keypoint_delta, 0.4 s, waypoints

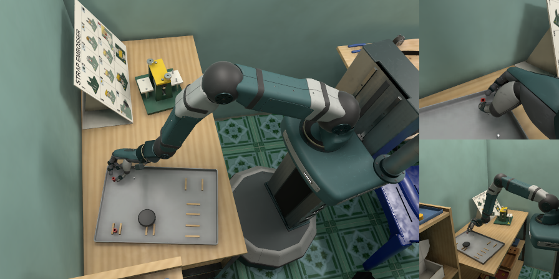R -248 1050 436, -40 77 -50, -77 0 63, 10, tips 15 29 124, 15 64 125, 7 43 74. Base. Camera 1083, 7 87 49, 100 -8 0

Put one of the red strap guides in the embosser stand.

R497512496497500502504500496t500500500i500500500m500500500 B500500500
